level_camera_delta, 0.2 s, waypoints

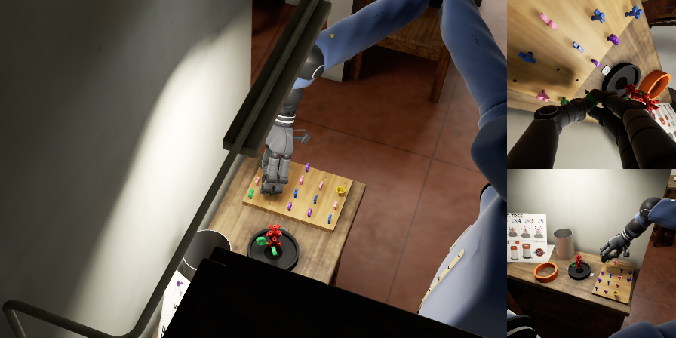R 63 1577 1223, -17 86 -48, 27 -43 -86, 0, tips 0 -5 174, 15 6 177, -15 3 176. Camera 1655, 1 78 63, 100 -2 0

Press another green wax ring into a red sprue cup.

R502496492494531487500t500522487i500479489m500484491
